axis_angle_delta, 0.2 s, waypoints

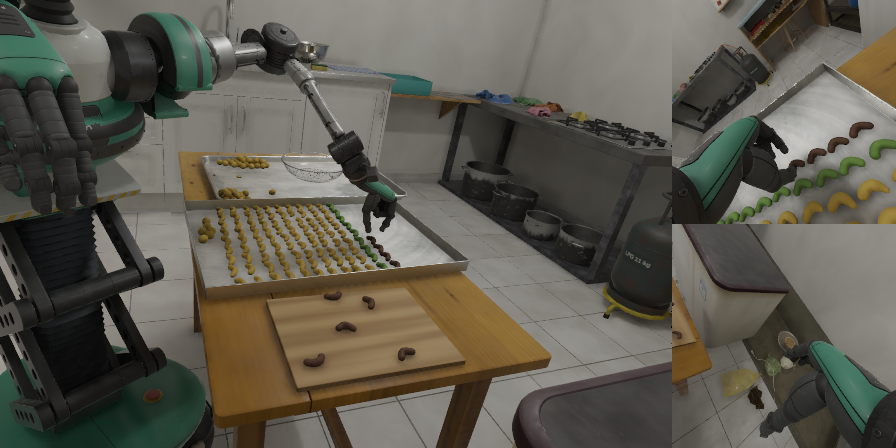R 488 -167 337, 0 0 -100, 100 0 0, 96, tips 15 -12 123, 21 106 124, 4 106 125, -13 107 122, -28 104 102. L 394 556 45, 0 1 -100, -45 -89 -1, 11, tips 15 -28 125, 15 -65 126, 6 -43 73, -10 -42 64, -21 -38 58. Base. Camera 903 -308 490, -54 74 -41, 76 63 13

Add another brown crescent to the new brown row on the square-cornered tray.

right position: 0.0 0.0 0.0
left position: 2.5 -4.0 2.3; rotation: -0.63 0.73 -0.25 0.2; gripper: 1.2; thumb: 0.0 0.0 0.0; index: 0.0 0.0 0.0; middle: 0.0 0.0 0.0; ring: 0.0 0.1 0.1; little: 0.0 0.0 0.0
base: 0.0 0.0 0.0
